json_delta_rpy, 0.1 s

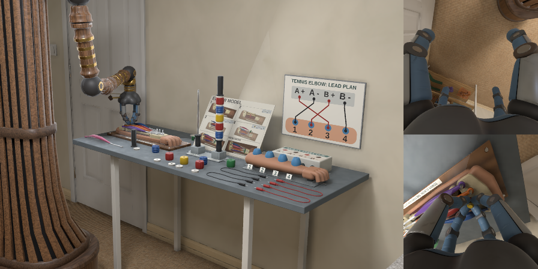R 567 -220 85, 0 -1 -100, 99 -10 0, 9, tips 0 -15 178, 14 0 178, 0 14 178, -15 0 177. L 462 521 199, 9 -7 -99, -64 -77 -1, 195, tips 0 110 179, 110 0 179, 0 -110 179, -110 0 179. Base. Camera -1962 -1677 706, 90 36 -23, 37 -93 1

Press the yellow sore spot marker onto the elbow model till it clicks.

{"right": {"position": {"x": 0.0, "y": 0.0, "z": -3.3}, "grip": 0.00}}
